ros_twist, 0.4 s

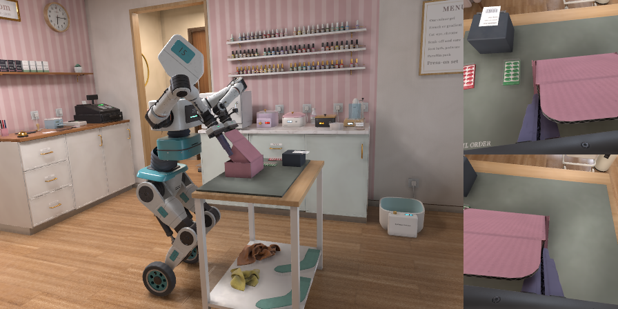R 401 -114 139, 53 -1 -85, -7 -100 -4, 2. L 406 75 138, 53 -3 -85, 0 -100 3, 2. Base. Camera 1048 -1792 496, -35 92 -20, 94 35 -5

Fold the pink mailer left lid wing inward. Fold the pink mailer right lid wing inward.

right_twist: {linear: {x: 0.000, y: 0.000, z: 0.000}, angular: {x: 0.01, y: 0.00, z: 0.00}}
right_gripper: {position: 0.026}
left_twist: {linear: {x: 0.000, y: 0.000, z: 0.000}, angular: {x: 0.00, y: 0.00, z: 0.00}}
left_gripper: {position: 0.000}
cmd_vel: {linear: {x: 0.000, y: 0.000}, angular: {z: 0.000}}
